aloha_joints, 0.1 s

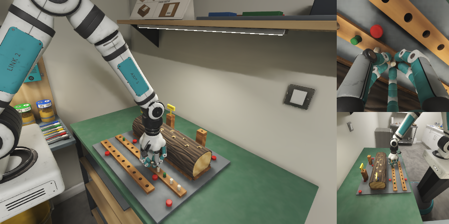R joints 10 27 123 0 30 -83, 487 -75 45, 0 0 -100, 31 95 0, 22, tips 0 -19 146, 18 -5 147, 11 15 146, -11 15 146, -18 -6 147. Torso joints 720. Base. Camera 132 -538 561, 62 66 -43, 74 -67 4
[0.178, 0.463, 2.145, 0.007, 0.531, -1.444, 0.14, 0.000, -0.019, 0.146, 0.018, -0.005, 0.147, 0.011, 0.015, 0.146, -0.011, 0.015, 0.146, -0.018, -0.006, 0.147, 0.720, 0.000, 0.000, 0.000]

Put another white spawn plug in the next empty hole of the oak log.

[0.179, 0.465, 2.146, 0.007, 0.527, -1.444, 0.08, 0.000, -0.014, 0.146, 0.012, -0.004, 0.147, 0.008, 0.011, 0.146, -0.008, 0.012, 0.146, -0.013, -0.004, 0.147, 0.720, 0.000, 0.000, 0.000]
